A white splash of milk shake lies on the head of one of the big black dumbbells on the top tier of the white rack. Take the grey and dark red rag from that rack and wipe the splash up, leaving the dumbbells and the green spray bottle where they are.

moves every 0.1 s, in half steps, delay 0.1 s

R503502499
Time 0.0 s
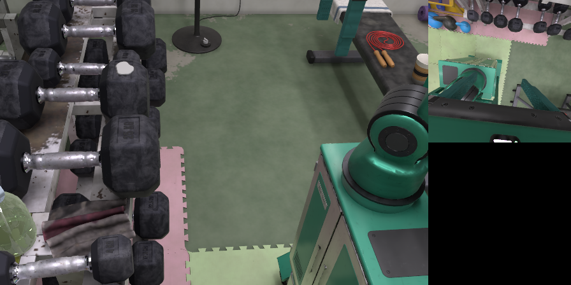C545 R565624447500600500492500600128e648548383

R492502495
R473504482500498500493
R449508469
R428512457500496500487
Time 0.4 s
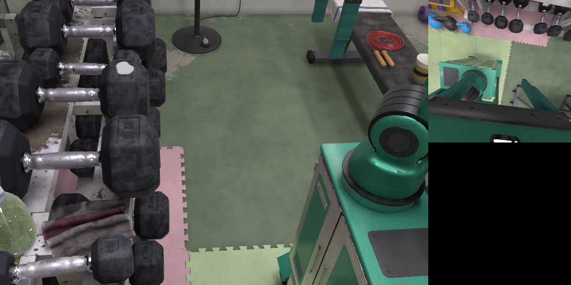C545 R561624444500600500492500600128e648547385

R412514447499494502500
R404514442499494502482
R406512443499496502500
R402514441499496502495
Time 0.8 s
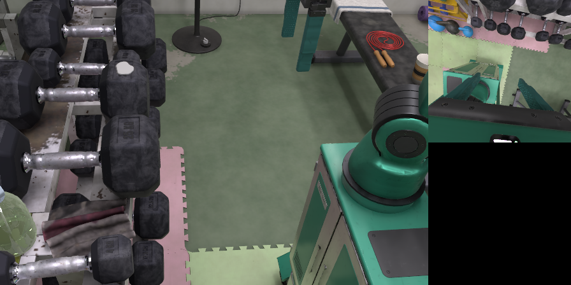C545 R542627433501600501488499599110e642543397

R405512440498494503500
R401514440498494503495
R402514441499494502500
R404514442499496502494
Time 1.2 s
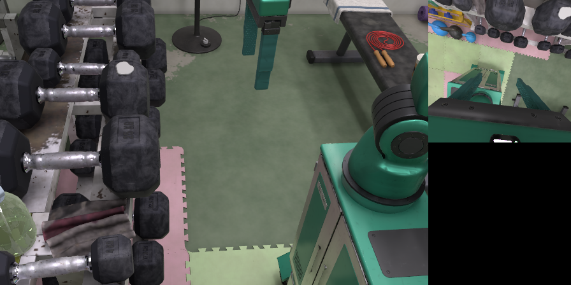C545 R519630419501600501484499599100e622537407

R401514440499496502500
R404514442499494502495
R400516441499494502500
R405514445498496503495
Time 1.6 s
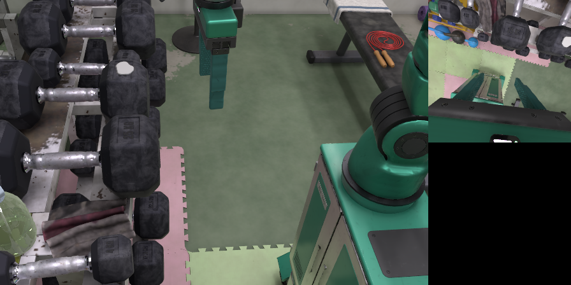C545 R501633408501600501481500598089e606536409

R402514441498496503500
R406512443499494502495
R402514441499494502500
R403518444501496503495
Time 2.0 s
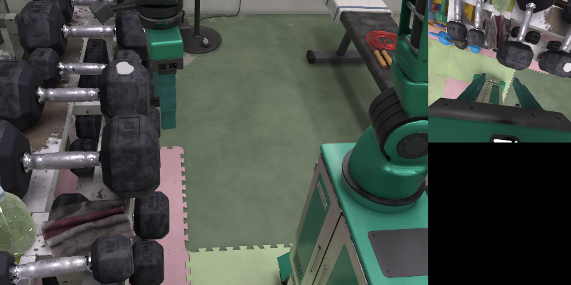C545 R478636394501600500477500597079e579539408

R406526443501496503500
R407536444499494502497
R414550453
R422568458499496502500
